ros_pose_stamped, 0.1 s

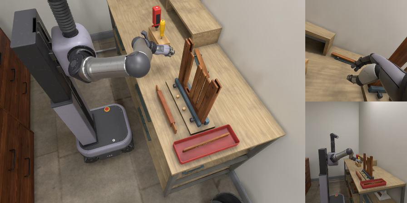R 501 -44 122, 44 28 -86, 85 -44 29, 19, tips 13 23 105, 20 55 106, 6 55 105, -8 34 55. Base. Camera 176 -790 877, 17 52 -84, 95 -30 1
pose: {position: {x: 0.5005, y: -0.0443, z: 0.1218}, orientation: {x: 0.806, y: 0.528, z: 0.268, w: 0.005}}
gripper: {position: 0.0192}
thumb: {thumb_x: 0.0128, thumb_y: 0.0232, thumb_z: 0.1049}
index: {index_x: 0.0202, index_y: 0.0548, index_z: 0.1058}
middle: {middle_x: 0.0055, middle_y: 0.0552, middle_z: 0.1050}
ring: {ring_x: -0.0083, ring_y: 0.0340, ring_z: 0.0555}
base: {forward: 0.0000, left: 0.0000, turn_left: 0.000}

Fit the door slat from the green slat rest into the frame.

pose: {position: {x: 0.5009, y: -0.0436, z: 0.1216}, orientation: {x: 0.806, y: 0.528, z: 0.268, w: 0.005}}
gripper: {position: 0.0195}
thumb: {thumb_x: 0.0128, thumb_y: 0.0222, thumb_z: 0.1049}
index: {index_x: 0.0202, index_y: 0.0547, index_z: 0.1058}
middle: {middle_x: 0.0055, middle_y: 0.0553, middle_z: 0.1050}
ring: {ring_x: -0.0083, ring_y: 0.0340, ring_z: 0.0556}
base: {forward: 0.0201, left: 0.0439, turn_left: -0.006}
